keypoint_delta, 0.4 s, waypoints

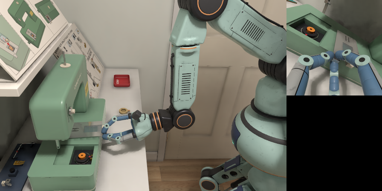R -97 496 567, -96 26 -13, -13 1 99, 6, tips 0 -9 146, 9 5 146, -12 7 147. Base. Camera 576, 2 52 86, 100 -5 0

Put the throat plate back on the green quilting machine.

R503509500493463506494463493t500503498i493498497m508497496 B500500500
